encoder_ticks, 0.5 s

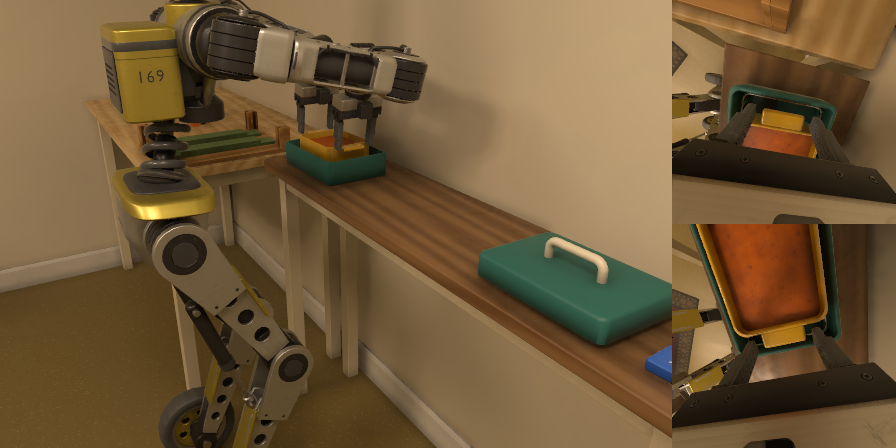R joints 77 11 -86 90 79 -81 -14, 414 58 94, -1 19 -98, 100 4 0, 76. L joints 93 53 -107 112 -99 85 -29, 406 255 95, 0 17 -98, 100 3 1, 76. Torso joints 392. Base. Camera -268 -1185 471, 42 82 -39, 89 -46 -2
2918,2172,1068,3070,2951,1130,1890,76,3106,2650,836,3319,924,3013,1723,76,392,0,0,2048

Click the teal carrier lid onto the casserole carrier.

2939,2348,1099,3203,2992,1083,1847,76,3172,2858,853,3421,971,3034,1605,76,394,0,0,2048
